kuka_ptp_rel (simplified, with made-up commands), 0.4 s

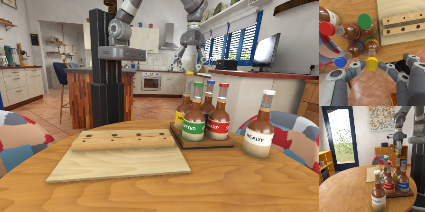R joints -12 30 -16 107 -2 52 121, 586 -5 333, 0 0 -100, -82 -57 0, 35, tips 0 -30 176, 30 94 176, 0 28 178, -30 95 176. Torso joints 887. Camera 936 -707 348, -58 77 -26, 79 61 5

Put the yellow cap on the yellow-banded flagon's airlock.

PTP_REL {A1 0.98, A2 2.04, A3 0.82, A4 1.21, A5 2.84, A6 -4.57, A7 -0.28}
GRIP(20.0)
